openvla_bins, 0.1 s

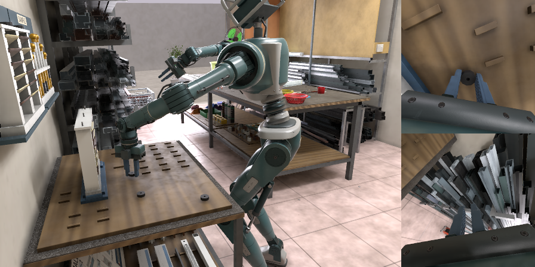R -208 -299 1575, -79 53 32, -59 -80 -13, 13. L -278 161 1190, 2 95 30, 97 6 -25, 29. Base. Camera 532, -3 -95 -30

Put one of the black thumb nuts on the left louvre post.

128 128 128 128 128 128 30 133 112 124 128 120 125 55 128 128 128
